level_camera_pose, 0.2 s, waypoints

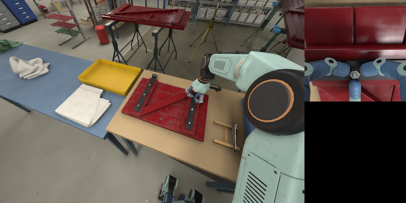R 262 536 411, 0 100 -1, -79 0 -62, 19, tips 0 -18 132, 15 8 132, -15 8 132. Base. Camera 582, 0 81 58, 100 0 0
R566634353500600499421500438019t500500500i500500500m500500500 B500500500

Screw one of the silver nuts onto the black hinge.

R566634353500600499419500442010t500505500i496498500m504498500
